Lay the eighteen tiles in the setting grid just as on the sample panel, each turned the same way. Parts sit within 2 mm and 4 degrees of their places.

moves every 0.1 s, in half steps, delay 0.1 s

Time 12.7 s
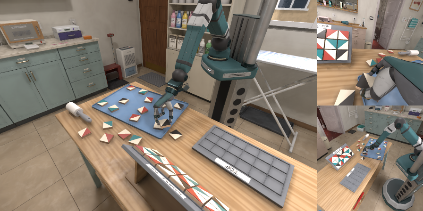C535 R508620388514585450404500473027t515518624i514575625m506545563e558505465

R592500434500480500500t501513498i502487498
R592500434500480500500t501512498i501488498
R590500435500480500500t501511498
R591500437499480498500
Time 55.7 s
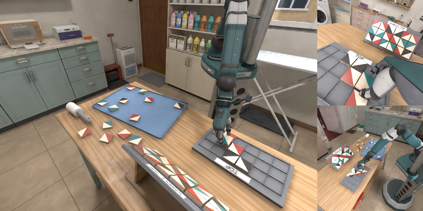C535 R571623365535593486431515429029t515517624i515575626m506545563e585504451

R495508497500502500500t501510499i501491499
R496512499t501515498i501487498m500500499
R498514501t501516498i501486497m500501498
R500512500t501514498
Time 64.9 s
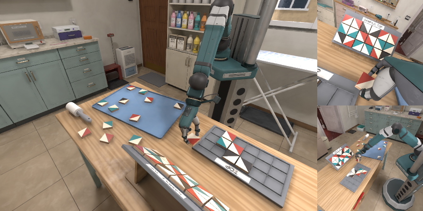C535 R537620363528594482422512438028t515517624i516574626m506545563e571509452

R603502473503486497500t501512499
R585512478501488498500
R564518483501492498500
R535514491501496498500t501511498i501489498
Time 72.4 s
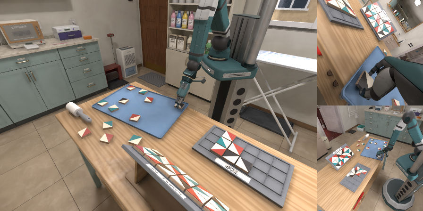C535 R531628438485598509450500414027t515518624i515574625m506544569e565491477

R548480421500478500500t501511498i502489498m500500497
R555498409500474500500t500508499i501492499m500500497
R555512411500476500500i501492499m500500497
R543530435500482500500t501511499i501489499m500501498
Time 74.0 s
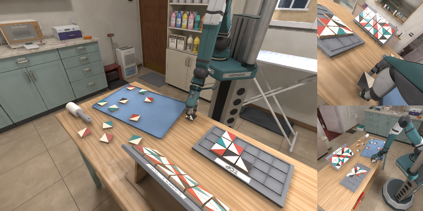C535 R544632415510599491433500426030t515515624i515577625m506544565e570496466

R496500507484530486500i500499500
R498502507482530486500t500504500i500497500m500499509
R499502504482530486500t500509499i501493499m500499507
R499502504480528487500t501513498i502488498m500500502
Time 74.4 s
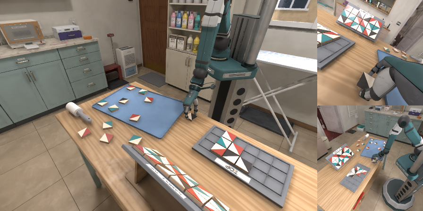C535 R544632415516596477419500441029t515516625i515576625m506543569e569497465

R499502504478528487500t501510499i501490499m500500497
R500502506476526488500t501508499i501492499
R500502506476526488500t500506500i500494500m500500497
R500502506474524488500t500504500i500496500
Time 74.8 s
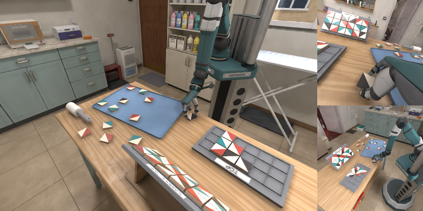C535 R544632416519589458409500458027t515517624i515576625m506543568e567499464

R500504506473524491500t501503500i500497500m500501499
R500504506471522491500t501502500i500497500m500501501
R500504506471518493500i500498500m500500503
R501504504482512494500m500500503
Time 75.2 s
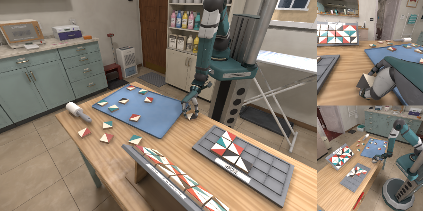C535 R544632416517577438403500474029t515517625i515577626m506544567e564505460

R501502502493504498500t500501500i500499500
R500498500m500500499
R500498500t500499500i500501500m500500498
R500496500t500497500i500503500
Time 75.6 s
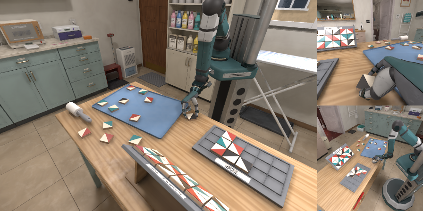C535 R544632416515573434403500477029t515516625i515577626m506544569e562508458

R500494500t500495500i500505500
R500482500502498501500t500493500i500507500m500500503
R499472498507496502500m500500505
R499476498518490504500m500500505
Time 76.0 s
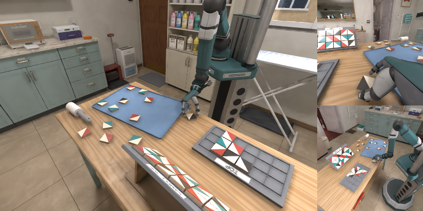C535 R544629416516574435403500476038t515511625i515583626m506544569e563506460

R499486496527484507500t500499500m500500504
R500490494527478509500
R500490494527478509500
R501490496525476510500
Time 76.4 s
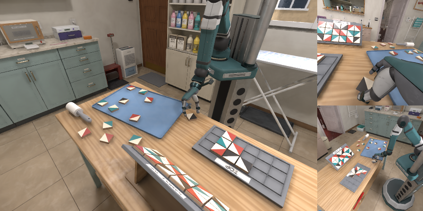C535 R544627416519586453407500462041t515509625i515585626m506544574e568496467

R499492496526474512500
R498492494524474512500
R500492494522474513500
R501492496520472513500
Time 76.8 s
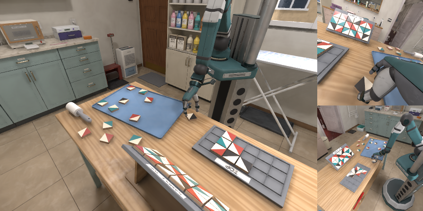C535 R544625415518595473416500445041t515509625i515585626m506544574e571493470

R501494496518472514500
R503494495516472514500
R503494495516472514500
R503496497514470515500
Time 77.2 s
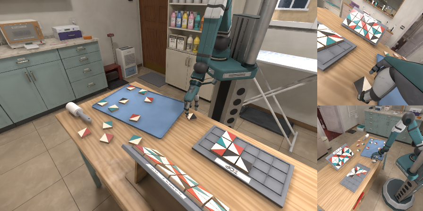C535 R544624415511599489430500429041t515509625i515585626m506544574e573491471

R503496497514470515500
R503496497512470515500
R503494497511470518500
R503494497511470518500
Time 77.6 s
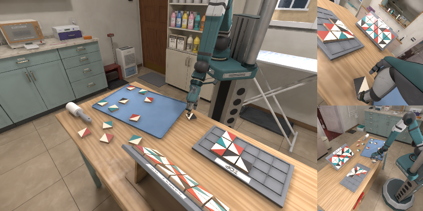C535 R544624415502600499445500417041t515509625i515585626m506544574e574490471

R503496497509470518500
R503496497509470518500
R504496499507470519500
R504496499507472519500
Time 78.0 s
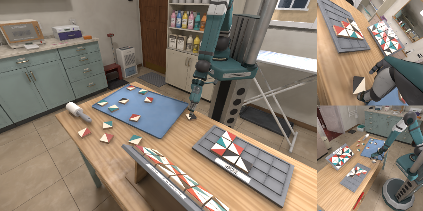C535 R544622415485599505467500405041t515509625i515585626m506544574e576490472

R504498501506472521500
R504498501504470522500
R504496501504472522500
R504496501502472522500
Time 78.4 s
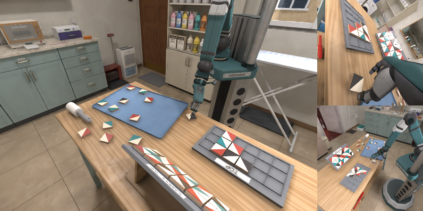C535 R544622415471596504486500401041t515509625i515585626m506544574e577489471

R502498501502474524500
R502500501500474525500
R502500501498474525500
R501500502497476528500
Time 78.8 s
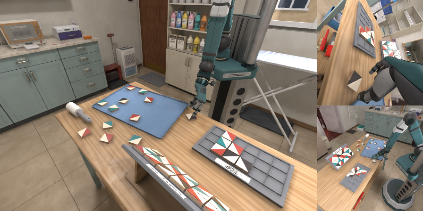C535 R544621415452588496508500400041t515509625i515585626m506544574e577490470

R499500502497478528500
R499502502495480528500
R499504502494482526500
R500502500496488518500
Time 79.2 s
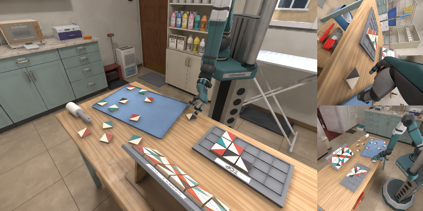C535 R543621415438577486521500402041t515509625i515585626m506544574e576492468

R500500500
hold
hold
hold
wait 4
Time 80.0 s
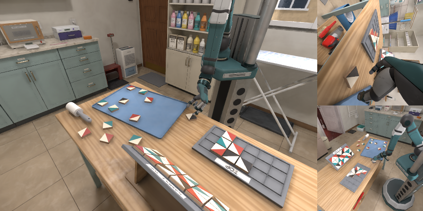C535 R543621414435574483525500403041t515509625i515585626m506544574e576493466

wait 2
R507520502499500498500
R514540507501500496500
R514550505
R507548502499500498500t500503500i500497500
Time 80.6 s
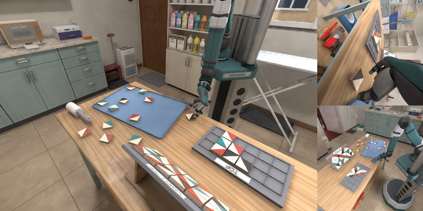C535 R545626415436575484525500403041t515509625i515585626m506544574e575496463

R502532501
R500514500t500508500i500496500
Rt500503500i500496500
R502500501501498502500t500503500i500496500
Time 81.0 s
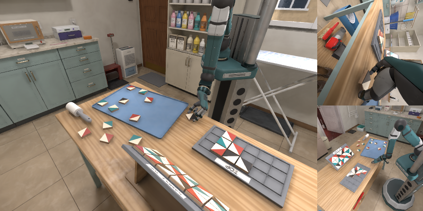C535 R546632415436575484525500403034t515513625i515581626m506544574e572502458

Rt500503500i500496500
R500500500t500504499i500495499
Rt501515497i502484497m500500498
Rt500502499i500496499m499500500
R500500500499502498500t500506499i501493499m500500498
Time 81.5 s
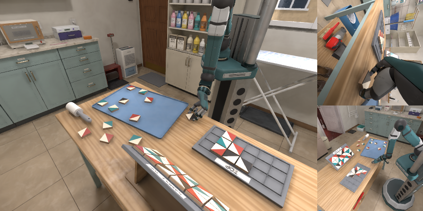C535 R546632415436575483525500403027t515517624i515576625m506544573e572502457

R498498501503508489500t500508499i500492499m500500497
R498496499505516478500t501508499i501493499
R495496497505522472500m500500497
R495496495505524472500t501505500i501494500m500500497
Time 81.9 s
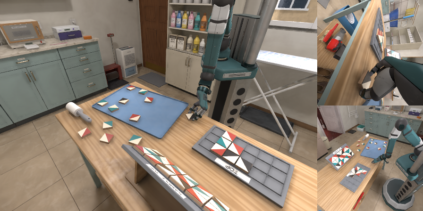C535 R546632415443582490518500402028t515517624i515575625m506544570e573499460

R495496497503524472500t500504500i500496500m500500497
R497496497501526473500m500500497
R496498499500526475500t500503500i500497500m500500499
R496498499500526475500t500502500i500498500m500500501
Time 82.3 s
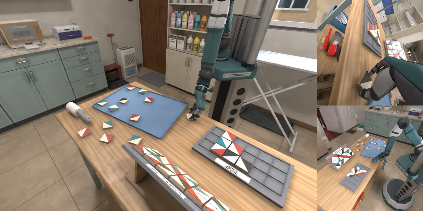C535 R545632415460592500499500400028t515516624i515576625m506544567e573497463

R496498499498528476500m500500503
R496498499496528478500t500501500i500498500m500500503
R494498500496528478500m500500503
R494500500494530479500i500499500
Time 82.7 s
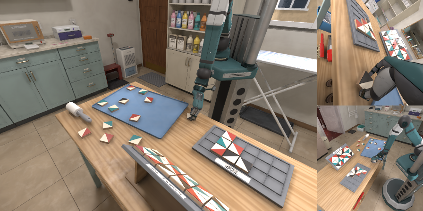C535 R545632415475597504481500402029t515516624i515576626m506544569e573496464

R496500501494530479500m500500502
R496500501493530481500
R494498502491530482500t501501500
R494500502491530482500m500500501
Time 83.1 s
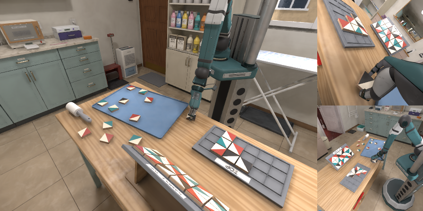C535 R545632415493600503458500409029t515516625i515576626m506544572e571496465

R497500503489530482500
R497500503490530484500
R497500503488530485500
R495500505488530485500
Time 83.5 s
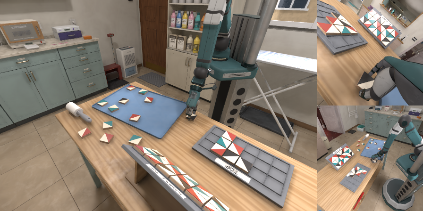C535 R545632415505600497441500419030t515515625i515576626m506544572e571496466

R497500505486530485500m500500501
R497500505484528486500
R497502505484528486500
R497502505482528486500t500501500
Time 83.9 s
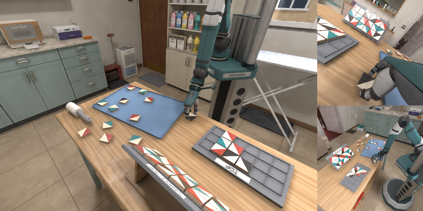C535 R544632415515597482423500436030t515515625i515576626m506543573e569497465

R500502506480528487500
R500500506480526489500t500503500i501497500
R499500504488516493500t500511498i501490498m500500499
R498496501t501519496i502482496m500500497
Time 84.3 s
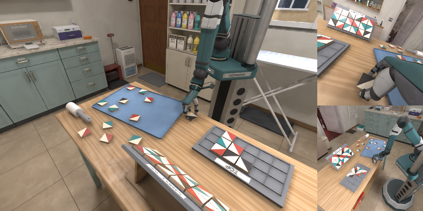C535 R544632416518593467413500451030t515515625i515576626m506543573e568498465

R499478498t502524494i503477494
R503458495500498500500t502522495i503479495m500500497
R519448478500492500500t501521496i502479495m500500497
R536450457500486500500t501520496i501480495m500500497
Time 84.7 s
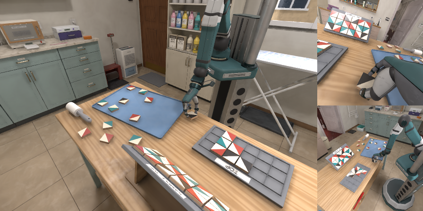C535 R545626415519592465412500452026t515518624i516575625m506544570e572493469

R550466439500482500500t501519497i501481496m500500497
R558482429500480500500t502517497i502483497m500500497
R563494426500478500500t501515498i502485498m500500497
R565498425500480500500t501513498i502487498m500500497
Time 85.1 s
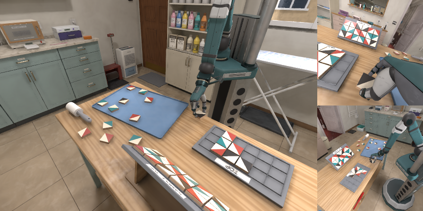C535 R554620404523592468418500442027t515518624i515575625m506544566e577491468

R564502427499482498500t501512498i501488498m500501498
R560504430500482500500t501510499i501489498m500501498
R548512446500486500500t501509499i501490498m500501499
R532516465498492501500t500508499i501491499
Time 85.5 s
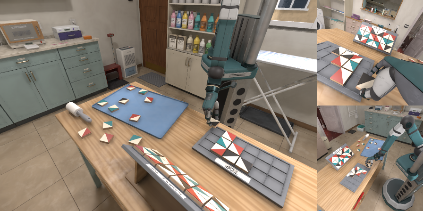C535 R566621389527592472428500431028t515517624i515575626m506544563e583494462

R516512483
Rt500512498i501490498
R502500501500500500500t501512498i501489498
Rt501511498
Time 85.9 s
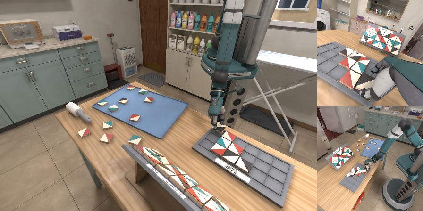C535 R571623384528592472430500428028t515517624i515575625m506545563e584497458

Rt501512498i501488498
Rt501513498i502487498
Rt501515498i502486498
hold
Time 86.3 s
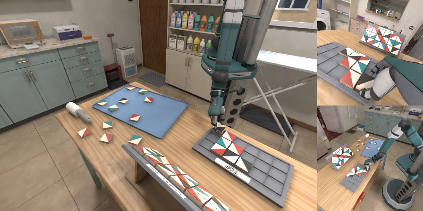C535 R571623384528592472430500428028t515517624i515575625m506545563e584497458

Ri501486497
Rt501513498
R500500500499502498500t501511499i501488498
R500502500497506495500i501489498
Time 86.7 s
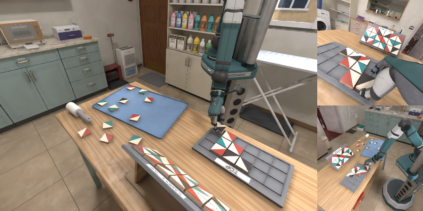C535 R571623384528592472430500428028t515517624i515575625m506545563e584497458

R498508501492508494500
R499516502495506495500t501511498
R499522502
R500520500i501490498
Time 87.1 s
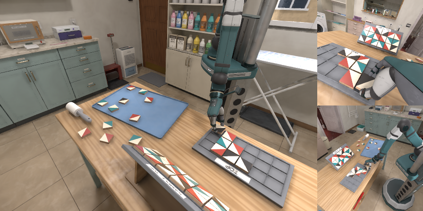C535 R571625384530590468427500432028t515517625i515575625m506545563e584498457

R500512500t501512498i501489498
R500506500t501514498i502487498
Rt500511499i501490499
Rt500504500i500496500
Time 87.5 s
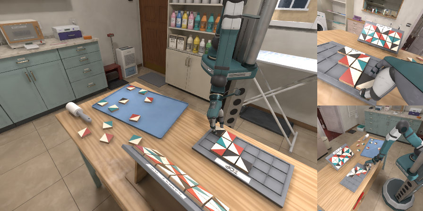C535 R571628384530590468427500432028t515517624i515575625m506545563e583501455

R501496502t500499500i500501500
Rt500497500i500503500
R498496501t500495500i500505500
Rt500493500i500507500m500499505
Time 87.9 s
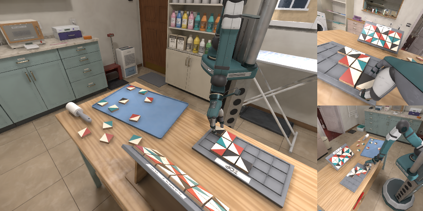C535 R571627384530590468427500432031t515515625i515578626m506545563e583500455

R500498500t500496500i500505500m500498507
Rm500499509
hold
R499496502500500500500t500499500i500501500m500501504
